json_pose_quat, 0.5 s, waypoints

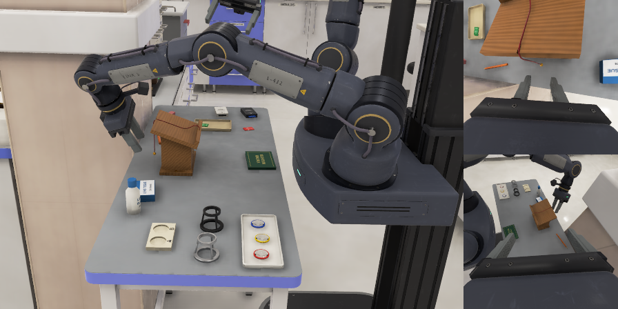R 355 -290 1135, 35 69 -64, 94 -31 18, 110. L 582 -53 871, -35 -34 -87, 0 93 -36, 40. Base. Camera 365 1119 1359, -2 -91 -41, -100 1 3
{"right": {"position": [0.355, -0.290, 1.135], "rotation": [0.181, -0.710, -0.561, -0.386], "gripper": 0.110}, "left": {"position": [0.582, -0.053, 0.871], "rotation": [0.176, -0.035, -0.967, 0.182], "gripper": 0.040}, "base": [0.000, 0.000, 0.000]}

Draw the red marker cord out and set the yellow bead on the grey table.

{"right": {"rotation": [0.180, -0.710, -0.561, -0.386]}, "left": {"position": [0.543, -0.065, 0.835], "rotation": [0.177, -0.035, -0.967, 0.181], "gripper": 0.031}}
